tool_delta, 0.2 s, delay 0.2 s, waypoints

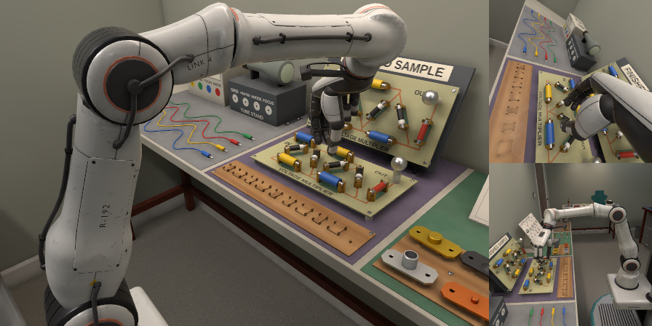R 169 390 773, 1 100 0, -15 0 99, 35, tips 21 38 176, 33 95 178, 10 95 178, -14 57 86, -31 57 78. Base. Camera 483, -3 49 87, 100 5 0

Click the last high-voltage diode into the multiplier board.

R582453449500500500504t500498500i500502500m500502500r500499505l501498504 B500500500
